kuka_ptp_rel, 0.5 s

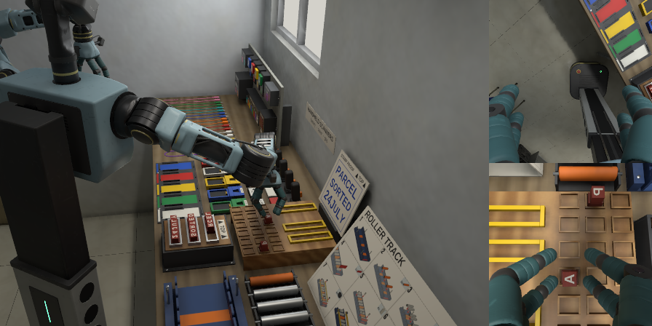R joints 33 63 -50 90 -120 103 74, 367 -451 58, -37 -26 -89, -59 81 1, 30, tips 19 -23 131, 19 23 131, -19 23 131, -19 -23 131. L joints 138 61 -109 123 -58 98 -29, 352 213 394, 0 0 -100, 0 -100 0, 112, tips 19 66 131, 19 -66 131, -19 -66 131, -19 66 131. Torso joints 819. Base. Camera -768 -871 911, 79 36 -49, 42 -91 2

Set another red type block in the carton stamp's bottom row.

R: PTP_REL {A1 -0.57, A2 -1.62, A3 -0.75, A4 -2.98, A5 -1.12, A6 -1.99, A7 -0.52}
R: GRIP(30.0)
